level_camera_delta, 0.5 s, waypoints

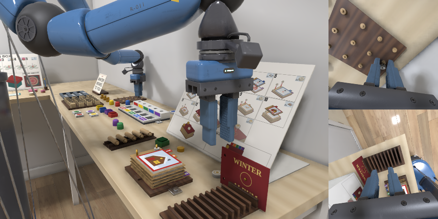R 87 147 378, 2 100 -1, -93 1 -36, 24. L -161 287 1436, -1 100 0, 48 0 88, 18. Base. Camera 317, 0 26 97, 100 2 0

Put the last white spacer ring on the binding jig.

R500500500 L500510500500500500500 B500500500
